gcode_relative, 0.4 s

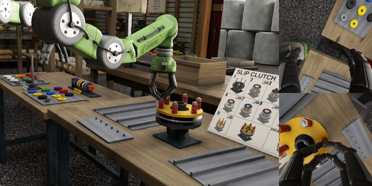R 525 -269 989, -1 0 -100, -50 87 0, 11, tips 17 -14 145, 18 12 145, -18 5 145, -18 -4 145. L 622 416 1036, 1 0 -100, 100 9 1, 126, tips 19 74 147, 18 -74 147, -18 -74 146, -18 74 147. Base. Camera -482 -799 1250, 83 52 -22, 54 -84 6

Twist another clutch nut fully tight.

T1 G91 G1 X1.0 Y-1.6 Z0.1 A0.0 B0.0 C-7.3 S0.0
